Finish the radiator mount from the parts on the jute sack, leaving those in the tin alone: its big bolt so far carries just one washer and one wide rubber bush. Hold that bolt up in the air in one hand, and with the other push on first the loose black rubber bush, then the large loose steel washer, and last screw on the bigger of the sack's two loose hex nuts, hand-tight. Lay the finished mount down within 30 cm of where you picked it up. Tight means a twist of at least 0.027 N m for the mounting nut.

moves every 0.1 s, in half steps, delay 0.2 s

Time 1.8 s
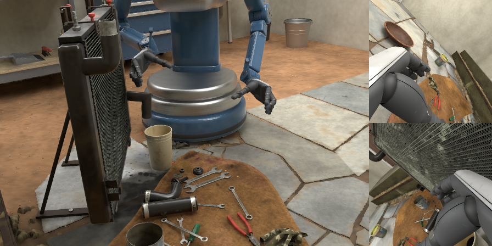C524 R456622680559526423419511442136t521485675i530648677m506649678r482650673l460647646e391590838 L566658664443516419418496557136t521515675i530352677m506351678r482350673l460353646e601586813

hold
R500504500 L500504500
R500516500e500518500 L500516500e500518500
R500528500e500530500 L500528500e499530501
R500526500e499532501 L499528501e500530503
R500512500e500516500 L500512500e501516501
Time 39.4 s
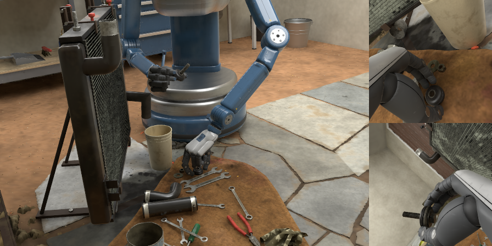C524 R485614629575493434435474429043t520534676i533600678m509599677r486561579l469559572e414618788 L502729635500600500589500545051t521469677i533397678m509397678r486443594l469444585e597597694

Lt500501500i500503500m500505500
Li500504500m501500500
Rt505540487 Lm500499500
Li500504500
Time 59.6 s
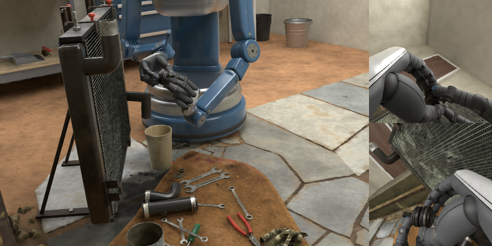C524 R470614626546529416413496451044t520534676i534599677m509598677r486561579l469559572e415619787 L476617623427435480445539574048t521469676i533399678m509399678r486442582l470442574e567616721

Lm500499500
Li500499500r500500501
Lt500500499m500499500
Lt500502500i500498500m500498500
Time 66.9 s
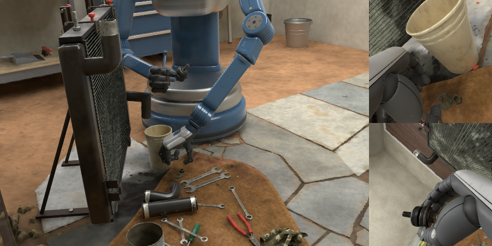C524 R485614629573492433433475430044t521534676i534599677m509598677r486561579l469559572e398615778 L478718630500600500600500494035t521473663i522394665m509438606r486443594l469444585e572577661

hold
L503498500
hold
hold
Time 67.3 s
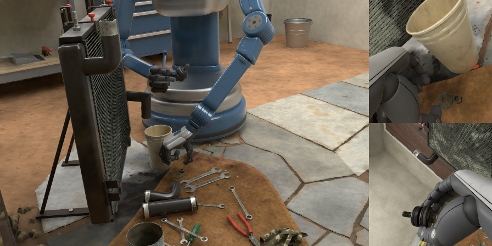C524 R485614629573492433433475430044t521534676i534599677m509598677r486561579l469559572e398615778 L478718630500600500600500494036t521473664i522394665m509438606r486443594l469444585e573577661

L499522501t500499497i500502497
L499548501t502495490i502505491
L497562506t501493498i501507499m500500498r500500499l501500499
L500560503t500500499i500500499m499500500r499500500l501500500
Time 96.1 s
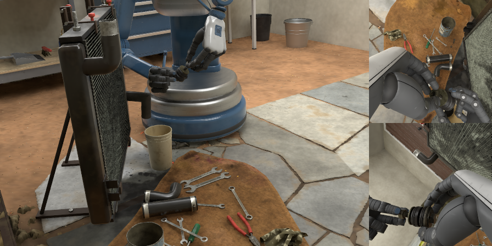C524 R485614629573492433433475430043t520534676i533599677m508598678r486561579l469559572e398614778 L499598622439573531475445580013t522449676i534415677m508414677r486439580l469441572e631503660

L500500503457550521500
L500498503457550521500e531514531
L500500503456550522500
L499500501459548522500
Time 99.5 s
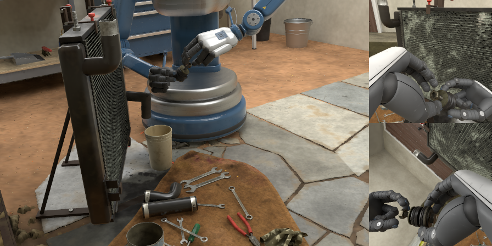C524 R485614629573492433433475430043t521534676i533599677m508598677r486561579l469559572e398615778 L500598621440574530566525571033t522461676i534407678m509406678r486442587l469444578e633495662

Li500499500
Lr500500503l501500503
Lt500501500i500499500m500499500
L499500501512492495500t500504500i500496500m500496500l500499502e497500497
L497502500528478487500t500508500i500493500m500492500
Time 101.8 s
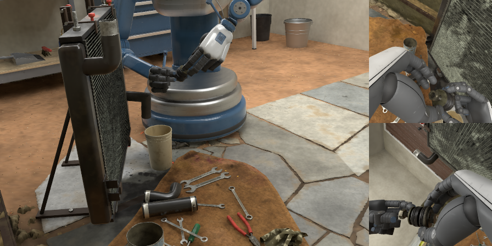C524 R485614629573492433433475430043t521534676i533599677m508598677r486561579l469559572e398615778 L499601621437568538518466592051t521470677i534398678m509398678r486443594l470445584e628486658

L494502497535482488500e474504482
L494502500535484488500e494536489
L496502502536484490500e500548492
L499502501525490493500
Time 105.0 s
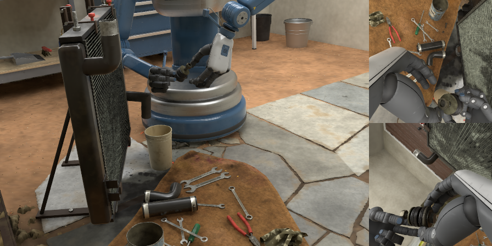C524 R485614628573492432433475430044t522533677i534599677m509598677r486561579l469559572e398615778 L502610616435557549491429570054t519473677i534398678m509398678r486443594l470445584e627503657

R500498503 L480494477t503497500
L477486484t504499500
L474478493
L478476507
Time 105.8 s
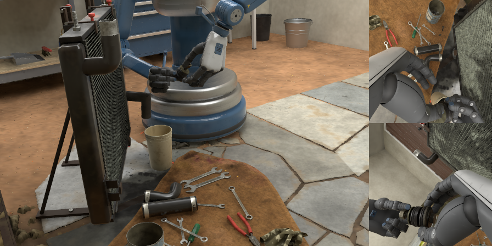C524 R485614629574492433433475430043t521533677i534599677m509598678r486561579l469559572e398615778 L496605612435558549491429570049t523468676i534398678m509398678r486443594l470445584e622501653

L517502526t498502500
L522512517t498501500
L523516510t497500500e513506509
L521520497
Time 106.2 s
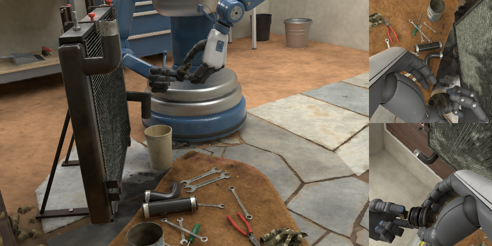C524 R485614629574492433433475430043t521533677i534599677m509598677r486561579l469559572e398615778 L498605618435558549491430570053t523472677i534398678m509398678r486443594l470445584e625500655

L515518486t498498500
L506516478t500497500
L497508473t501496500
L489500474t502496500
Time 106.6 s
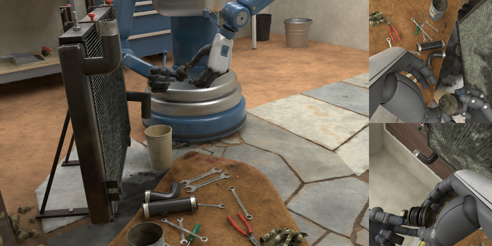C524 R485614628573492432433475430044t522533677i534599677m509598677r486561579l469559572e398615778 L502610617435557549491429570054t519473677i534398678m509398678r486443594l470445584e627502656

L482492475t503497500
Rt504541487m499483494 L477486484t503499500
L473480494t504500500
L478476507t503502500e487488491
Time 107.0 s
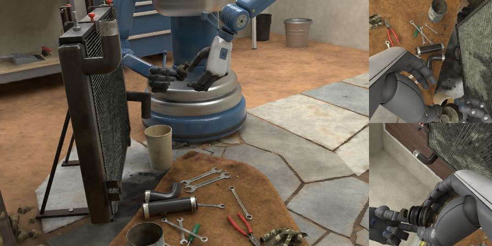C524 R485614629573491432433475430043t522533677i534599677m509597677r486561579l469559572e398615778 L500610611435557550491429570048t520467676i534398678m509398678r486443594l470444584e624504654

L482476516e491484495
L490480526t500504500e500486500
L499488531t499503500e504492504
L509494529t498503500
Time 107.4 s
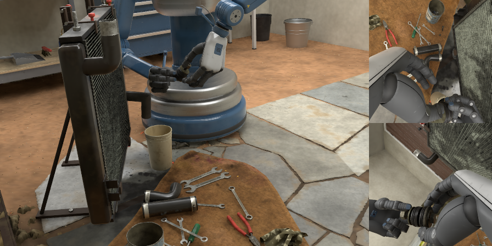C524 R485614629574492433433475430043t520533677i534599677m508598678r486561579l469559572e398614778 L495606613435558549491429570049t524468676i534398678m509398678r486443594l470444584e622500653

L516500528
L510494522t497501500
L500492521
hold
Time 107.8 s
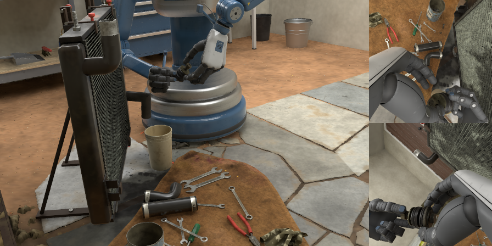C524 R485614629574492433433475430043t520534677i534599677m508598677r486561579l469559572e398616778 L497605619435558549490430570052t523471676i534398678m509398678r486443594l470445584e624499655

L499496504t500499500
L499496501
hold
hold
hold
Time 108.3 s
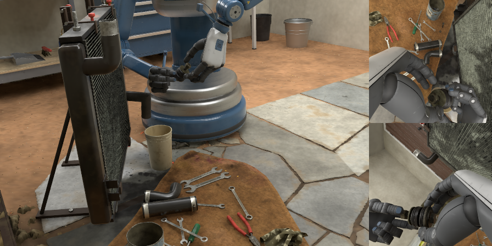C524 R485614629573492433433475430043t520534677i534599677m508598677r486561579l469559572e398616778 L497604620435558549491429570051t521470676i534398678m509398678r486443594l470445584e625499655

L501504496
L502508491
L510514495
L518516500
L522520496
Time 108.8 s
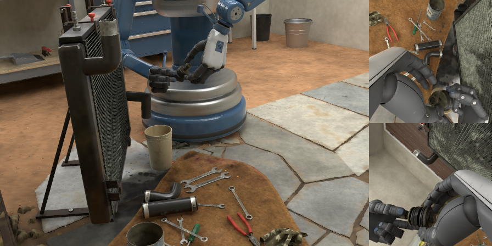C524 R485614629573492433433475430043t520533677i534599677m508598677r486561579l469559572e398616778 L498606619435557550491429570052t521471676i534398678m509398678r486443594l470445584e625500655

L518518486t500498500
L506514478t501497500
L497508473t502496500e482506484
L489502474e477502484
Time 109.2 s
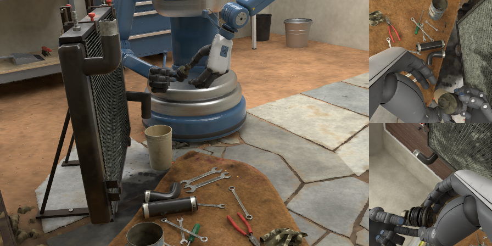C524 R485614628573492432433475430043t521533677i533599677m508597677r486561579l469559572e398616778 L502610617435557550491429570053t520472677i534398678m509398678r486443594l470445584e627502656

L482494475t503497500e475502483
L475486486t503499500e478500483
L473478494t503501501e478492486
L478476507t502502501
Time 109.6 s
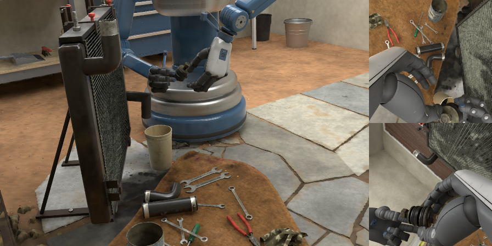C524 R485614629573491432433476430043t522533677i533599677m508597677r486561579l469559572e398615778 L499611612435557550491429570048t520467676i534398678m509398678r486443594l470444584e623503654

L481476518t501504501
L490480526
L499486528t499504500
L509494529t498503500
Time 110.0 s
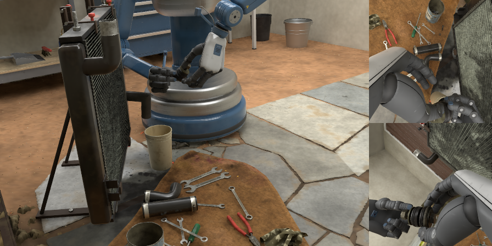C524 R485614629574492433433475430043t520533677i534599677m508598677r486561579l469559572e398615778 L495606614435558549491429570049t524468677i534398678m509398678r486443594l470444584e621500652

L516504528t498503500
L522512520t497501499
L523516510
L521518497
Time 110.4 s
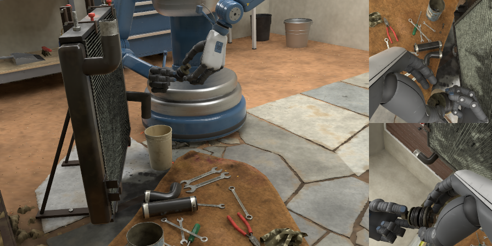C524 R485614629573492433433475430043t520533677i534599677m508598677r486561579l469559572e398615778 L497606619435558549491430570053t523472677i534398678m509398678r486443594l470444584e624500654

L515518486t499498500e499510499
L507514477t500497500e487508491
L499510472t501496500
L490502472t502495500
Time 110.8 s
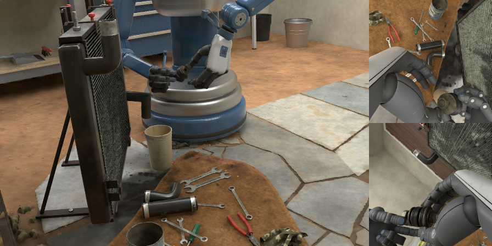C524 R485614628573492432433475430043t522533677i533599677m508597677r486561579l469559572e398615778 L501611617435557549491429570054t518473677i534398678m509398678r486443594l470444584e626502655

L480492477t503496500
L474484484t504498500
L471478493t504501500
L476476505
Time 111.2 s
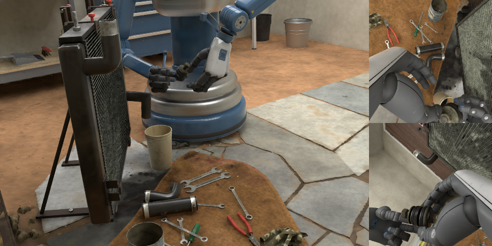C524 R485614629573491432433475430043t522533677i534599677m508597677r486561579l469559572e398615778 L499611612435557550491429570048t519467676i534398678m509398678r486443594l470444584e623503654

L483478519t501504501
L491482527
L500486530t499504501e504490504
Re500498497 L509494529t498503500e512492508
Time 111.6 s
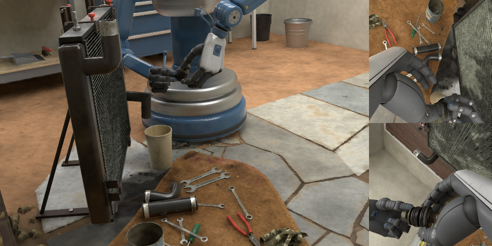C524 R485614629574492433433475430043t520533677i534599677m508597677r486561579l469559572e398615778 L494607613435558549491429570049t524468677i534398678m509398678r486443594l470444584e621501652

L516502528
L521508519t498501500
L523518510t498499500
L520520496
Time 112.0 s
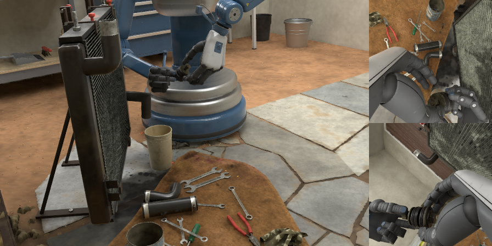C524 R485614629573492433433475430043t520533677i534599677m508598677r486561579l469559572e398614778 L497606619435558549491430570053t523472677i534398678m509398678r486443594l470444584e624499654

L515518486t498497499
L507514477
L500510473t501496499
L489502474500500500500t503496500
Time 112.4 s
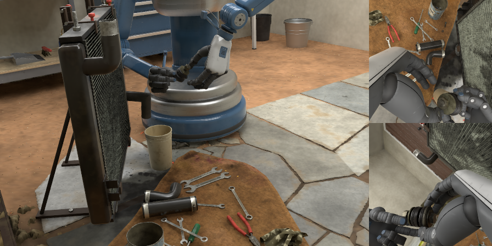C524 R485614628573492432433475430043t521533677i534599677m508597677r486561579l469559572e398615778 L501611618435557549491429570054t519473677i534398678m509398678r486443594l470444584e626502656

L480492477t504497500
L474484484e475492480
L473478494t504501501
L476476505t503502501
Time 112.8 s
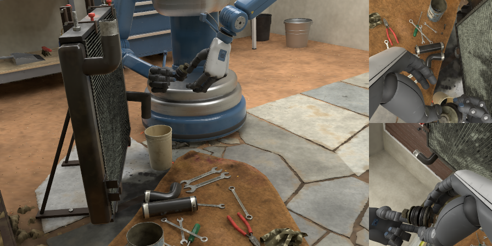C524 R485614629573491432433476430043t521533677i534599677m508597677r486561579l469559572e398615778 L499611612435557550492429570048t520466676i534398678m509398678r486443594l470444584e623504654

L482476516t501504501
L490482526
L500486530t499504500
L507494531t498503500
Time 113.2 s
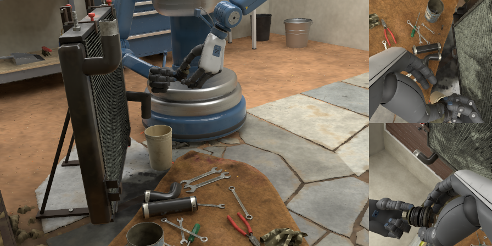C524 R485614629574492433433475430043t520533677i534599677m508597677r486561579l469559572e397615778 L494607614435557550491429570049t524468677i534398678m509398678r486443594l470444584e620501652

L513500528
L508498524t498501500
L501492520t498500500
L498492511e499490499
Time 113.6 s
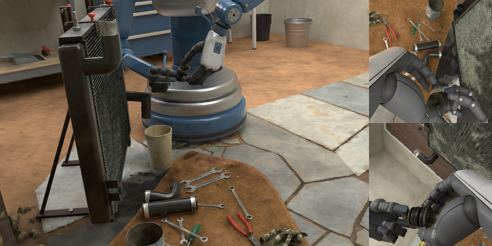C524 R485614629573492433433475430043t520534677i534599677m508597677r486561579l469559572e397615778 L496607619435557549491429570052t523471677i534398678m509398678r486443594l470444584e623500654

Lt500499500e497494497
L499496501
hold
Lt500499500
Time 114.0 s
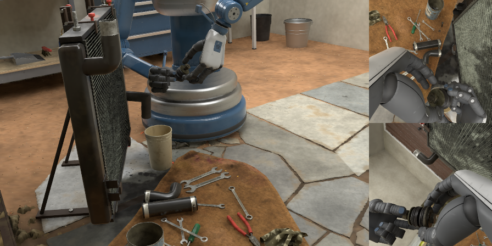C524 R485614629573492433433475430043t520534677i534599677m508597677r486561579l469559572e398614778 L496606621435557549491429570052t521471677i534398678m509398678r486443594l470444584e624498654

L500500494
L505504488
L514512494
Rt507541487 L521516500
L521520497
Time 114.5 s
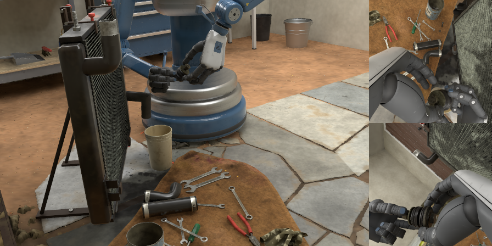C524 R485614629573492433433475430043t520534677i534599677m508597677r486561579l469559572e398614778 L496606620435557550491429570051t521470677i534398678m509398678r486443594l470444584e624499654

L516518488
L507514477t500497499
L499510472
L489502474t503496499
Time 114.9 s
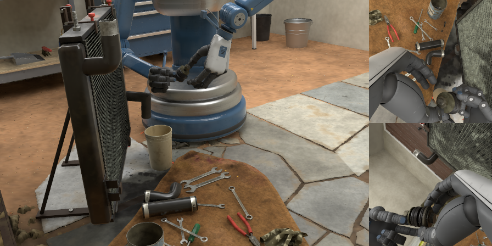C524 R485614628573492432433475430043t522533677i534599677m508597677r486561579l469559572e398614778 L501611618435557550491429570053t520472677i534398678m509398678r486443594l470444584e625503655

L480492477
L475484486e475494480
L473480494t503502501e478486486
L475476507t502503501
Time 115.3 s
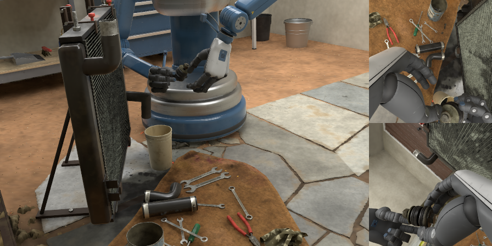C524 R485614629573491432433476430043t522533677i534599677m508597677r486561579l469559572e398614778 L499612613435557550492429570048t520466676i534398678m509398678r486443594l470444584e623504653

L480474517t501505501
L491480527t500506501
L500486530
L510496531t498503500
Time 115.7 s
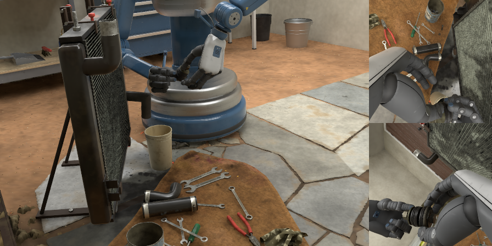C524 R485614629574492433433475430043t521533677i534599677m508597677r486561579l469559572e397615778 L494608613435557550491429570048t524467676i534398678m509398678r486443594l470444584e620501651

L516504528t498502500
L521510519t498501500
L522516509t498499500
L521520497e503512503
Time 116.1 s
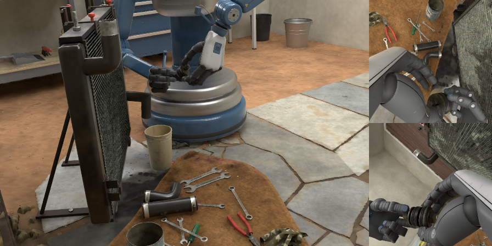C524 R485614629573492433433475430043t521533677i534599677m508597677r486561579l469559572e398615778 L496607619435558549491429570053t523472677i534398678m509398678r486443594l470444584e623500654

L516520488t499497500e497510497
L507512477
Rt504541487m501484495 L499508472t501496500
L489502474t502496500
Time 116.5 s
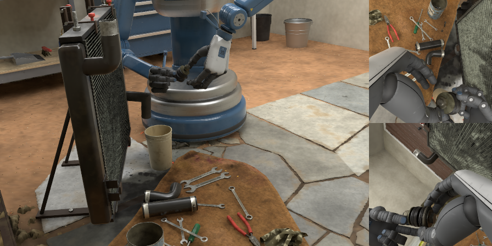C524 R485614629573492433433475430043t522533677i534599677m508597677r486561579l469559572e398615778 L500611619435557550491429570054t520473677i534398678m509398678r486443594l470444584e625502655

L480492477t503497500
L477484484t505498500
L474478493t506500500
L475474507t504502500
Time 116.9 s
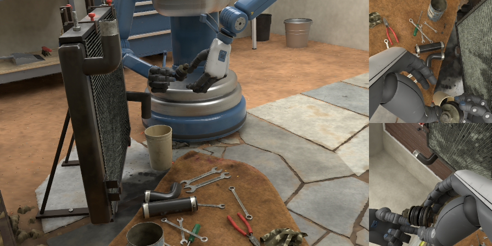C524 R485614629573491432433476430043t522534677i534599677m509598678r486561579l469559572e398615778 L498612612435557550492429570048t518467676i534398678m509398678r486443594l470444584e621503652

L480474517t502503500
L490480526t500505500
L500486530e503484503
L509494529t498503500e512492508
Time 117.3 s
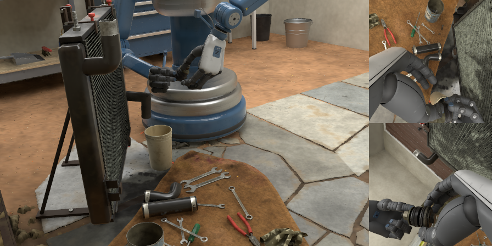C524 R485614629573492433433475430043t520534677i534599677m509598678r486561579l469559572e398615778 L494608613435557550491429570048t524467676i534398678m509398678r486443594l470444584e620501652

L517502526t498502500e513502509
L524510519t497501500
Rt508541487i496477493m500483494 L523514510
L521520497t497498500
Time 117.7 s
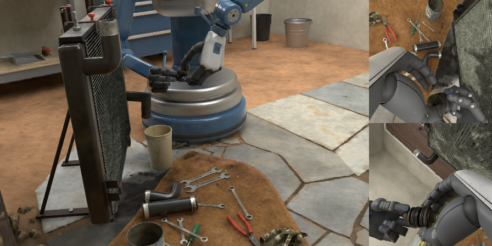C524 R485614629574492433433475430043t519534677i534599677m509598678r486561579l469559572e398615778 L496607619435558549491429570052t523471676i534398678m509398678r486443594l470444584e623499653

L515520486
L507516477t499496500
L500508473t501496500
L489500474t503496500
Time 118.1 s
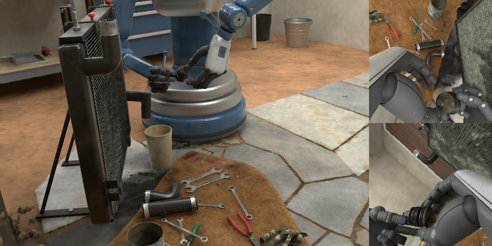C524 R485614628573492432433475430043t521534677i533599677m509598678r486561579l469559572e398615778 L500611619435557550491429570054t519473677i534398678m509398678r486443594l470444584e625501655

L480492477
L477484484t504499501
L474478493t505501501
L475476507
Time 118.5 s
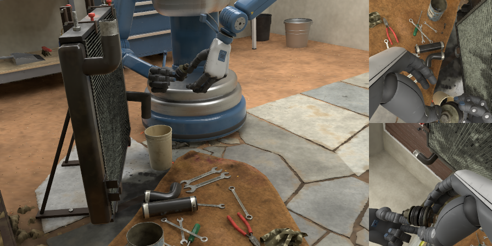C524 R485614629573491432433476430043t522534677i533599677m509597678r486561579l469559572e398615778 L498612612435557550492429570048t519467676i534398678m509398678r486443594l470444584e621503652

L481476518t502504500e491484495
L490480526t500505500e500480500
L500484530t499504500
L510494531t498503500
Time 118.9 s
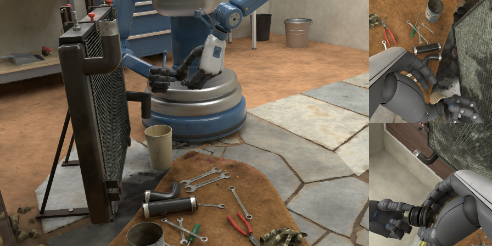C524 R485614629574492433433475430043t521534677i533599677m509598678r486561579l469559572e397615778 L494608613435557550491429570048t524467677i534398678m509398678r486443594l470444584e620501651

L516500528t498502500
L508496524t497501500
L500490518
L496492510t499499500
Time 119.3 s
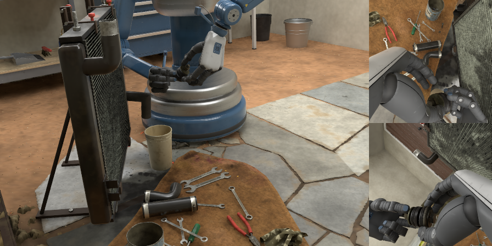C524 R485614629573492433433475430043t521534677i533599677m509598678r486561579l469559572e398614778 L496607619435557549491429570052t523471677i534398678m509398678r486443594l470444584e623499653

hold
hold
Lt500499500
hold
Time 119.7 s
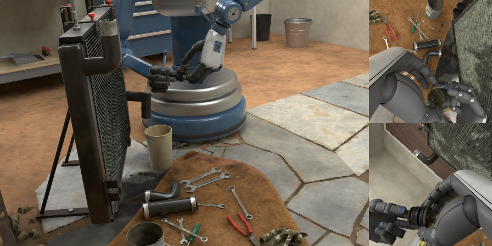C524 R485614629573492433433475430043t521534677i533599677m509598678r486561579l469559572e398615778 L496606621435557549491429570052t521470677i534398678m509398678r486443594l470444584e624498654

L501502496
L504506490
L512512492
L520514499
L521518497
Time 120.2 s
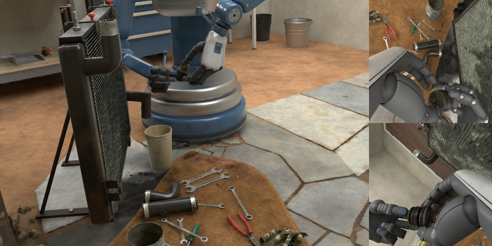C524 R485614629573492433433475430043t521534677i533599677m509598678r486561579l469559572e398615778 L497607620435557550491429570052t521471677i534398678m509398678r486443594l470444584e624500654

L516518488t500497499
L507514477
L499508472e482506490
Rt503541486m500483494 L489500474t503496500e477502484
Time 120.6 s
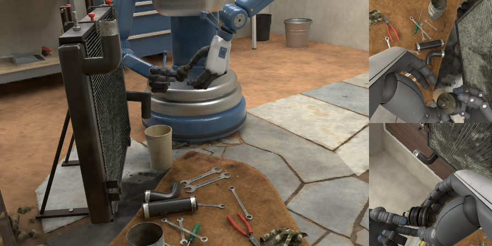C524 R485614628573492432433475430043t522534677i533599677m508597678r486561579l469559572e398615778 L500611618435557550491429570053t520472677i534398678m509398678r486443594l470444584e625502655

L482492475t503498500e475500483
L475484483t505499500
L473478494
L476478508t502503501
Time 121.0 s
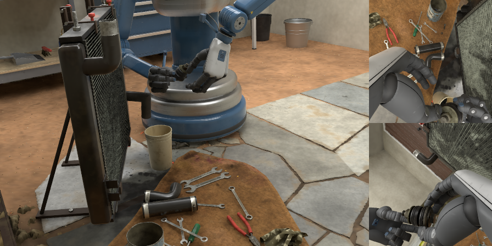C524 R485614629573491432433476430043t521534677i533599677m508597678r486561579l469559572e398615778 L498612612435557550492429570047t520466676i534398678m509398678r486443594l470444584e622503653

L482476516t501504501
L491480525t500504501
L500484530t499503500
L509494532
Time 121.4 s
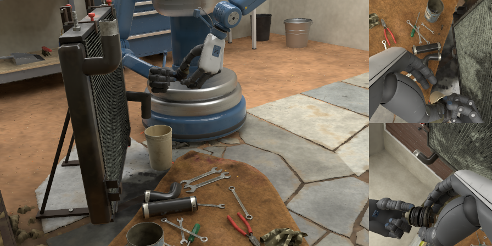C524 R485614629573492433433475430043t520534676i533599677m508598678r486561579l469559572e398615778 L494607614435557549491429570049t524468677i534398678m509398678r486443594l470444584e619500651

L516502528t498501500
L521510516
Rt507540487i497477493 L523516507t498499500e510504507
L521518497t498498500e507508504
